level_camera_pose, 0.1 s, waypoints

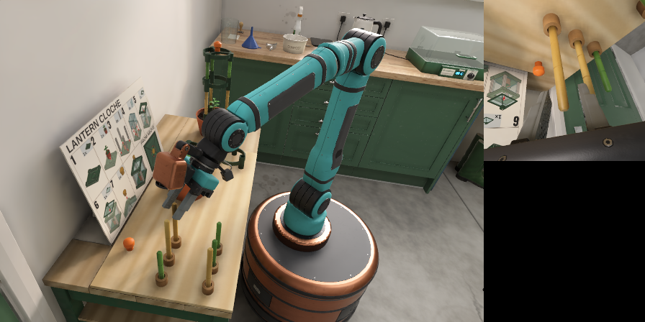R -111 530 520, -48 77 -42, 66 0 -75, 36. Camera 675, 6 58 81, 100 -10 0
R472633380452577458566500425036

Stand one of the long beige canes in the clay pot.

R472632380452577458566500425000
